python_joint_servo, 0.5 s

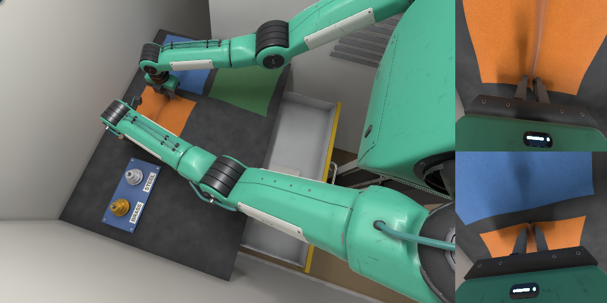R joints 45 -11 -14 35 3 -80 107, 711 -65 834, 0 0 -100, -100 0 0, 18. L joints 42 -4 -14 43 7 -84 -78, 711 145 834, 0 -1 -100, -100 0 0, 17. Torso joints 828. Base. Camera 321 297 1606, 10 -28 -96, -93 -36 0
right.servo_j([0.787, -0.187, -0.252, 0.603, 0.048, -1.402, 1.871])
right.gripper.move(0.018)
left.servo_j([0.726, -0.061, -0.243, 0.746, 0.121, -1.462, -1.365])
left.gripper.move(0.017)
torso.move(0.828)
base.move(0.000, 0.000, 0.000)

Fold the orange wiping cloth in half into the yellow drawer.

right.servo_j([0.789, -0.187, -0.252, 0.591, 0.048, -1.392, 1.869])
right.gripper.move(0.011)
left.servo_j([0.726, -0.061, -0.242, 0.738, 0.123, -1.458, -1.367])
left.gripper.move(0.011)
